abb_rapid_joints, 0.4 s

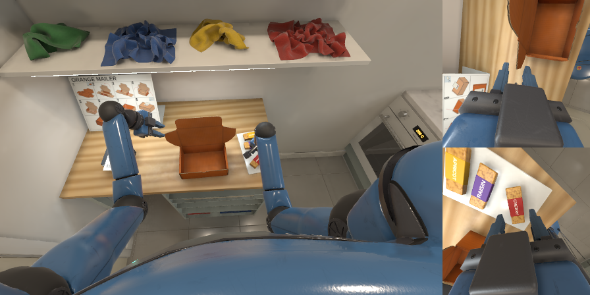R joints 7 6 101 -7 -101 44, 483 -289 86, 9 -12 -99, -79 -61 1, 54. L joints 4 26 93 30 -104 -94, 617 146 225, 22 -46 -86, -95 11 -31, 32. Torso joints 823. Base. Camera 97 -14 854, 51 -11 -85, -21 -98 0
T_ROB_R: MoveAbsJ [6.8,5.5,101.5,-6.5,-101.1,44.2], vmax, fine, tool0;
T_ROB_R: g_MoveTo 54.0;
T_ROB_L: MoveAbsJ [3.9,25.9,92.8,29.5,-104.2,-93.6], vmax, fine, tool0;
T_ROB_L: g_MoveTo 32.0;
Set_torso [823.0];
Set_base [0.0,0.0,0.0];

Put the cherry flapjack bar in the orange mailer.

T_ROB_R: MoveAbsJ [7.7,5.9,94.0,-6.0,-94.7,46.1], vmax, fine, tool0;
T_ROB_R: g_MoveTo 54.5;
T_ROB_L: MoveAbsJ [3.9,25.9,92.7,29.5,-104.1,-93.6], vmax, fine, tool0;
Set_base [0.0,0.1,0.0];
